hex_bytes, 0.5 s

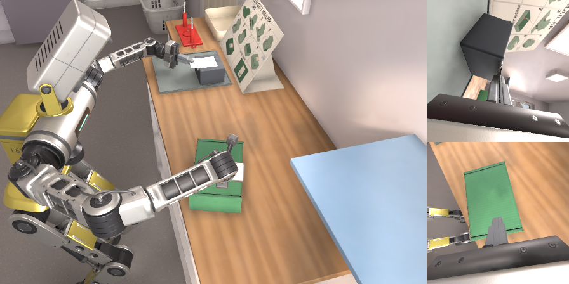R 44 868 747, 5 82 57, 100 0 -8, 0. L -81 930 1448, 90 9 -43, 11 -99 3, 0. Base. Camera 1817, 1 70 71, 100 -2 0

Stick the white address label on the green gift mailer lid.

800800800800800800FFE80F8B280B800800800FF9800800800
